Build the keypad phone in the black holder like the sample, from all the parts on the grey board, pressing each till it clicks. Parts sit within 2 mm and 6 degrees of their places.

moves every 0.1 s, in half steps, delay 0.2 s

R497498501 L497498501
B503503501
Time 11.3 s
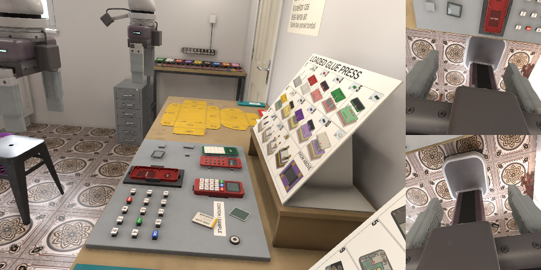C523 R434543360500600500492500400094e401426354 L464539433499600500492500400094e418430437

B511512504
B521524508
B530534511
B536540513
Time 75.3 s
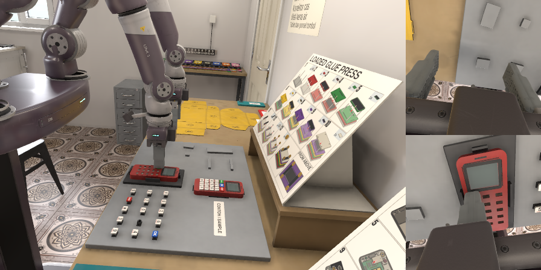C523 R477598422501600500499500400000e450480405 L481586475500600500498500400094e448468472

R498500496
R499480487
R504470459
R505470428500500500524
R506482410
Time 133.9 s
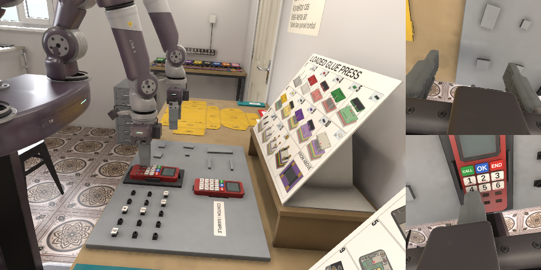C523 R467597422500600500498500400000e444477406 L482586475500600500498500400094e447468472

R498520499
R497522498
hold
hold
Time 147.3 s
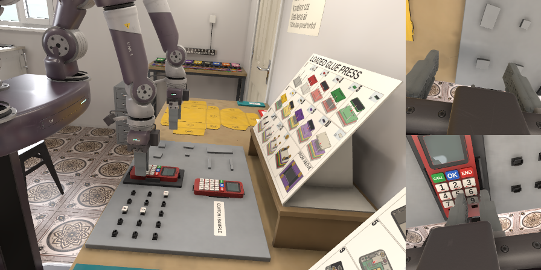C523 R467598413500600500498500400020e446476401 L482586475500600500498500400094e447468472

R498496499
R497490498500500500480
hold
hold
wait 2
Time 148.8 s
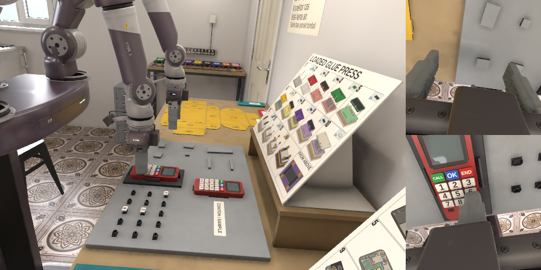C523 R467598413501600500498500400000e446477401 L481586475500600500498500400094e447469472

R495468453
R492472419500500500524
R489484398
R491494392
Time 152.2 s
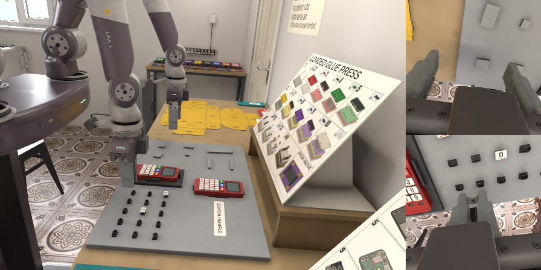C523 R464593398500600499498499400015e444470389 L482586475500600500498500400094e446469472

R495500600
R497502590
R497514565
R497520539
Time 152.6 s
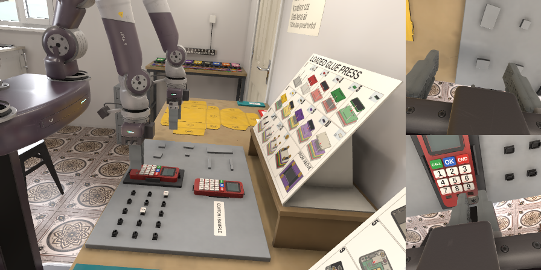C523 R464594418500600499498499400015e442472403 L482586475500600500498500400094e446469472

R498514518
hold
hold
R498500499
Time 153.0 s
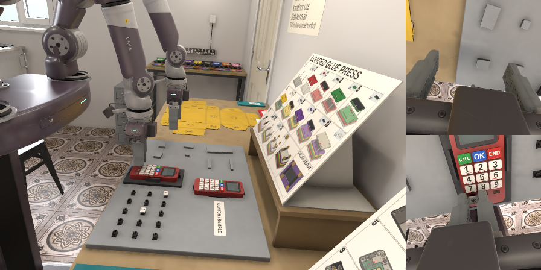C523 R464596422500600499498499400015e442475407 L482586475500600500498500400094e446469472

hold
R499504502500502500500
R499508502500504500500
R500508500
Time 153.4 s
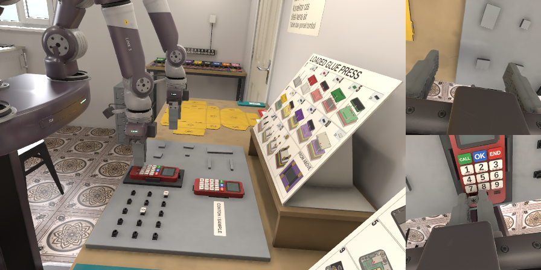C523 R464597422500600500497500400015e443476407 L482586475500600500498500400094e446469472

R498506499500500500505
hold
hold
hold
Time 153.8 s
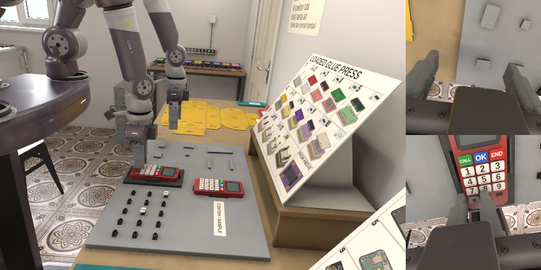C523 R464598422500600500497500400020e443477407 L482586475500600500498500400094e446469472

hold
R498494499
R498490499501500498480
hold
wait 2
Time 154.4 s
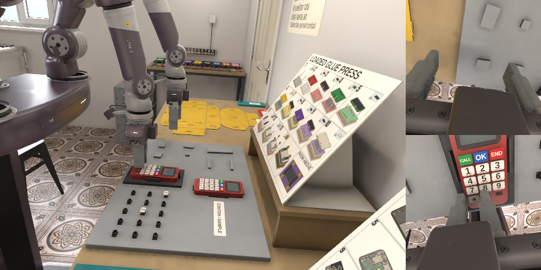C523 R464597422500600500497500400000e443476407 L482586475500600500498500400094e446469472

R498500499
R498506499
R498514499
R497516498
R497520498
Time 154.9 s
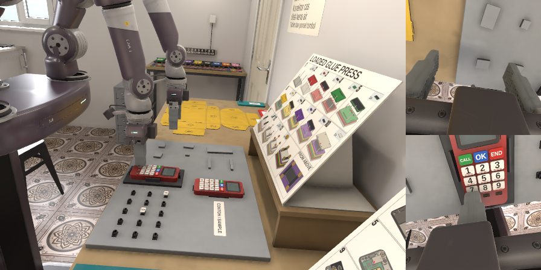C523 R464598422500600500497500400000e443477407 L482586475500600500498500400094e446469472

hold
hold
hold
R497498493
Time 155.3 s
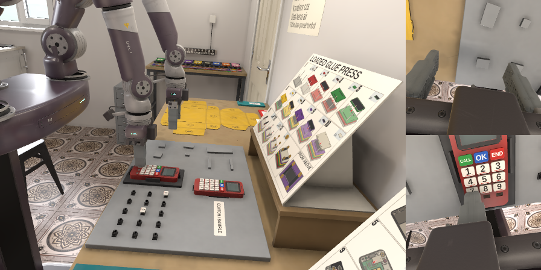C523 R464598422501600500496500400000e443477407 L481586475500600500498500400094e447469472

R501478484
R512468455
R517472422500500500524
R519486404
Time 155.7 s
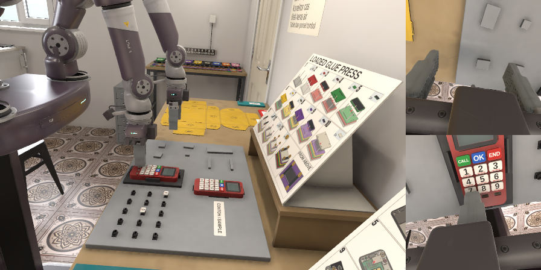C523 R465596420501600500497500400000e443474403 L482586475500600500498500400094e446469472

R522494396
R523498395
R523500395497498501500
R523504399
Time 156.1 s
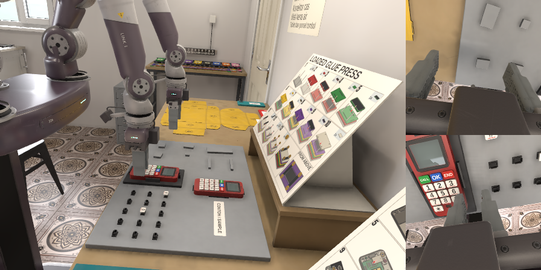C523 R470593400500600501497501400024e446471389 L482586475500600500498500400094e446469472

R520510410
R513524439
R504532469
R500524490
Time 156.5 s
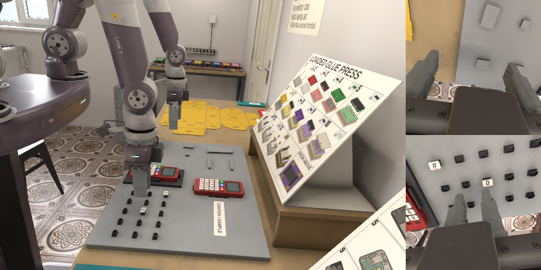C523 R475596379500600500498500400024e451474377 L482586475500600500498500400094e446469472

hold
hold
hold
R499508497501498498500
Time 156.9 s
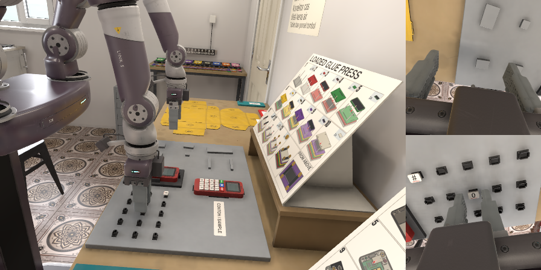C523 R475599378500600500498500400024e453477377 L482586475500600500498500400094e446469472

R501516498
R500516500
R498510499
hold
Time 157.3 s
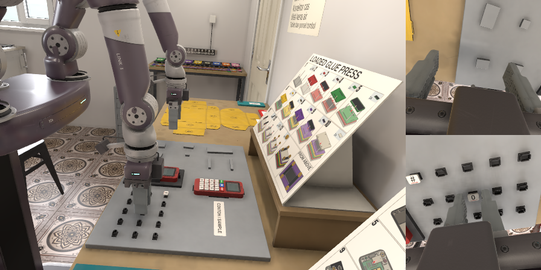C523 R475602378500600500499500400024e454479376 L482586475500600500498500400094e446469472

hold
hold
R497498501500500500489
hold
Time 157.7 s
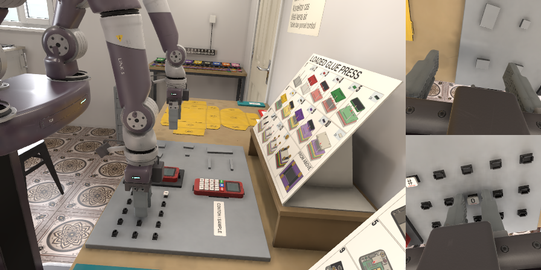C523 R475602378500600500498500400024e454479376 L482586475500600500498500400094e446469472

hold
hold
R500488500
R499468502500500500497
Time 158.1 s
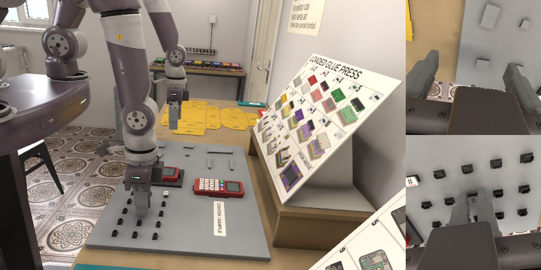C523 R475602378500600500499500400015e454479376 L482586475500600500498500400094e446469472

R493456517
R484458545
R478468572
R475484587500502500500
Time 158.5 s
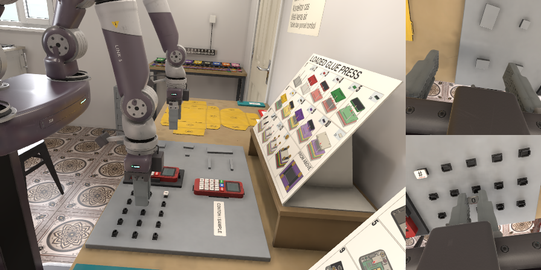C523 R473594384501600500498500400015e449473379 L482586475500600500498500400094e446469472

R473496593
R472500595502502501500
R470502593
R472502587
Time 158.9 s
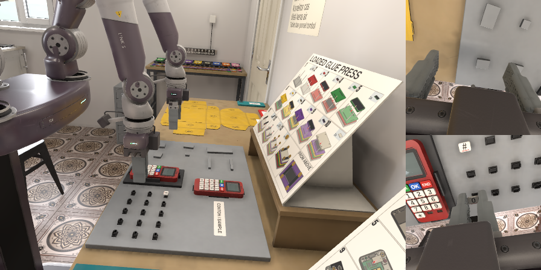C523 R468593401501600499497499400015e445471393 L482586475500600500498500400094e446469472

R476508571
R485516548502502501500
R490518525
R494510508
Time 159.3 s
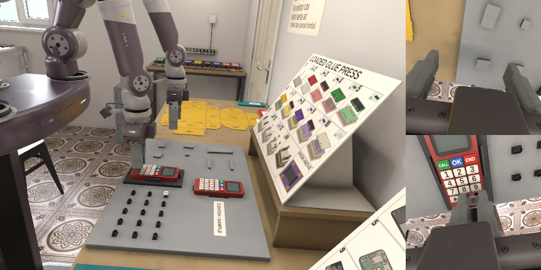C523 R464595416500600499496499400015e442473403 L482586475500600500498500400094e446469472

hold
hold
R498504499500496500500
R499508497
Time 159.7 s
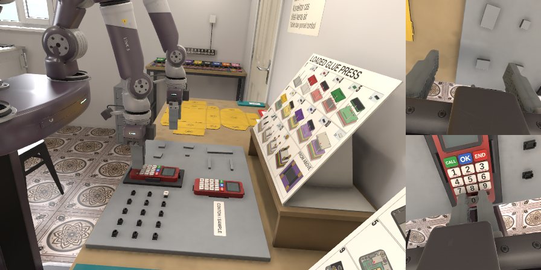C523 R463596417500600500496500400015e443475404 L482586475500600500498500400094e446469472

R499508497
R499506497501498498505
hold
R497500498500500500500
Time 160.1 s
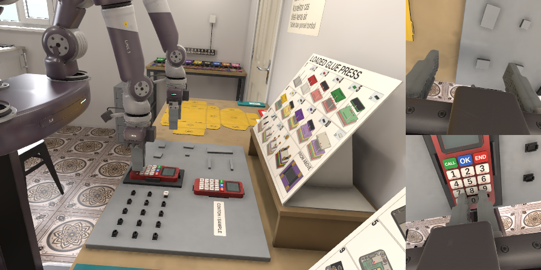C523 R464598417500600500498500400020e444476404 L482586475500600500498500400094e446469472

hold
hold
R498494499
R498490499500500500480
R498492499
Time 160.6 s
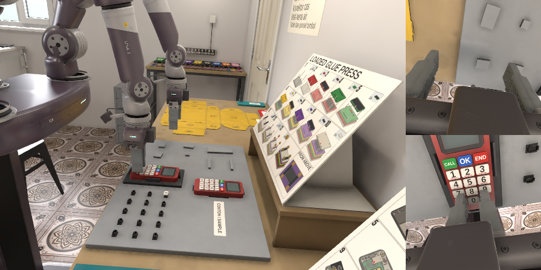C523 R464598417500600500498500400020e444476404 L482586475500600500498500400094e446469472

hold
hold
hold
R498506499
R498514499
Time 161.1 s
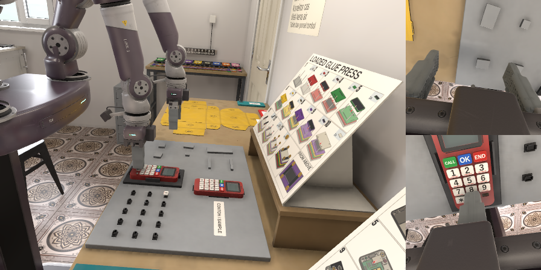C523 R464597417500600500498500400000e443475404 L482586475500600500498500400094e446469472

R498518499
R498520499
R497520498
hold
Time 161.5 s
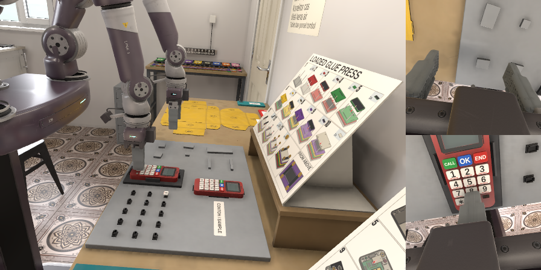C523 R464598417501600500498500400000e444476405 L482586475500600500498500400094e447469472

hold
R499500497
R506480492
R527470470
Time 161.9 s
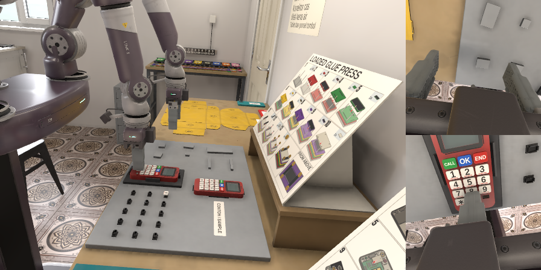C523 R464598417501600500498500400000e444476404 L482586475500600500498500400094e446469472

R549472449500500500524
R562484433
R567494430
R568504432
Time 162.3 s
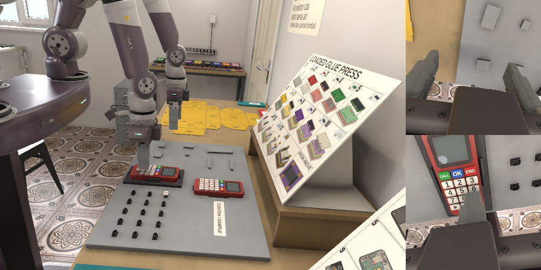C523 R473593408500600500498500400024e447474396 L482586475500600500498500400094e446469472

R560512440
R539524461
R515532481
R502522494
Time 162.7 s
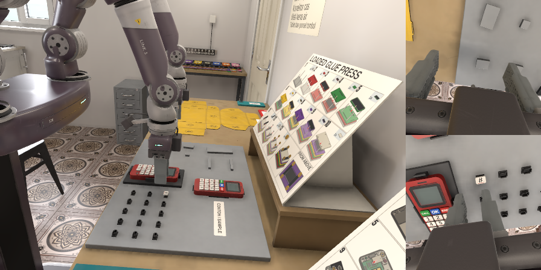C523 R486596396500600500498500400024e454478388 L482586475500600500498500400094e446469472

hold
hold
hold
R497508501
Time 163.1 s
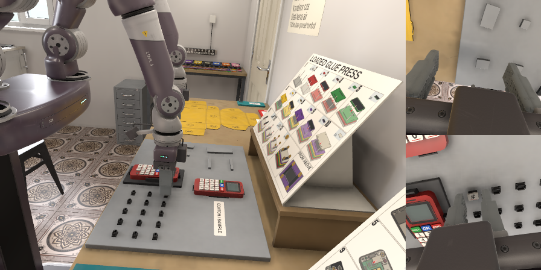C523 R486599396500600500498500400024e456481388 L482586475500600500498500400094e446468472

R497516501
R497516501
R497510501
hold
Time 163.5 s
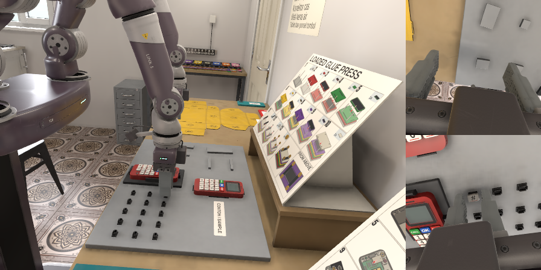C523 R486602396500600500498500400024e457483388 L482586475500600500498500400094e446469472

hold
R498498499501500498489
hold
hold
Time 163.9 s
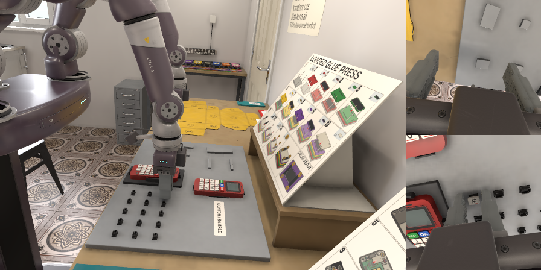C523 R486602396500600500498500400024e457483389 L482586475500600500498500400094e446469472

hold
R497496501
R497480501500502500497
R495462504
R477456516
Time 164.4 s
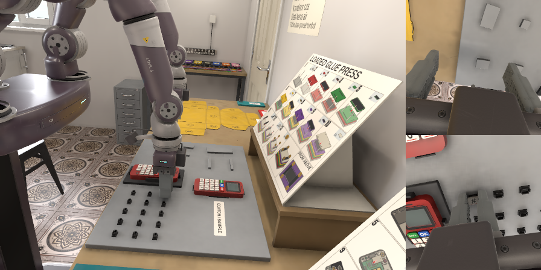C523 R486602396501600500498500400015e456482388 L482586475500600500498500400094e446469472

R456460533
R438474545
R429490551
R428500553
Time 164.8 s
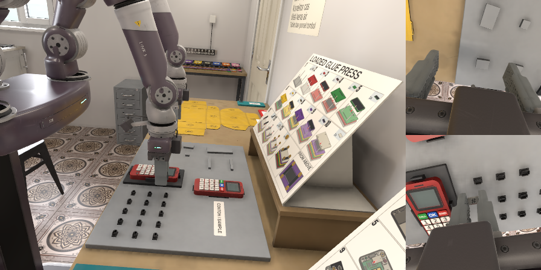C523 R480594401501600500497500400015e449474392 L482586475500600500498500400094e446469472

R436504548
R453512533501500503500
R470518519
R487514508
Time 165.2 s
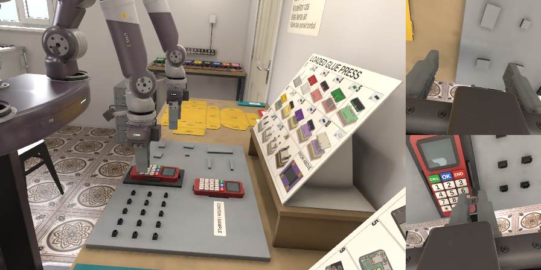C523 R465594412501600499497499400015e443473400 L482586475500600500498500400094e446469472

hold
hold
hold
R497504498
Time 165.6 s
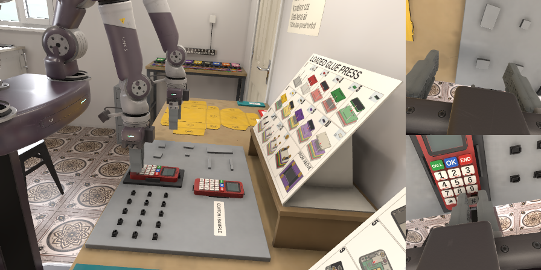C523 R464596413500600500497500400015e443474401 L482586475500600500498500400094e446469472

R497510498500498500500
R497510498
R498506499500500500505
hold
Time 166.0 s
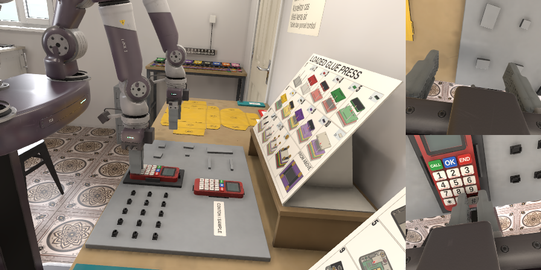C523 R463598413500600500498500400015e444475401 L482586475500600500498500400094e446469472

hold
hold
hold
R498494499
R498490499501500498480
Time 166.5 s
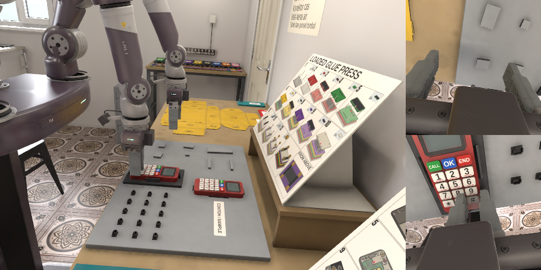C523 R463598413500600500498500400020e444476402 L482586475500600500498500400094e446469472

hold
R497496498500500500500
hold
R498500499
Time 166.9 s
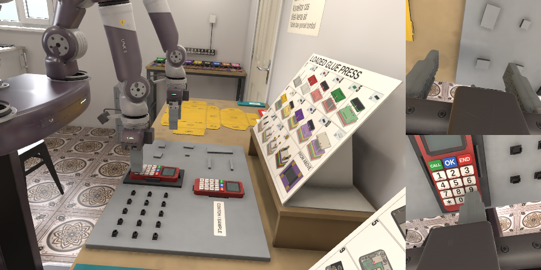C523 R463597412500600500498500400000e444475401 L482586475500600500498500400094e446469472

R498508499
R497514501
R497516501
R498520499
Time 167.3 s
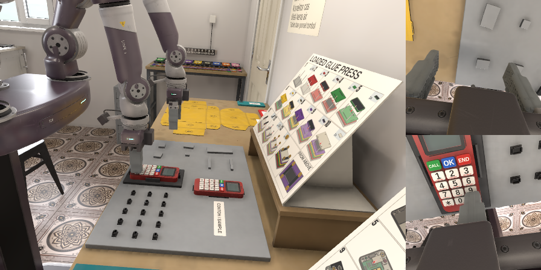C523 R463598412500600500498500400000e444475401 L482586475500600500498500400094e446469472

R498520499
hold
hold
R498502499
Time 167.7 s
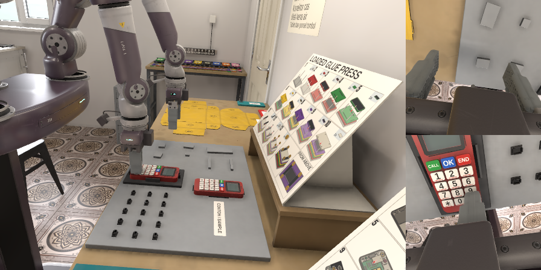C523 R463598412501600500498500400000e445476402 L481586475500600500498500400094e447469472

R498480499
R498450499
R497424498500500500540
R495416494500500500540
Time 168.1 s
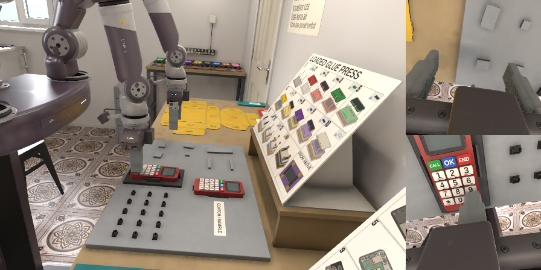C523 R464594412500600500498500400000e442472400 L482586475500600500498500400094e446469472

R495416489500500500540
R496432488500500500540
R497450491499502502538
R499472494
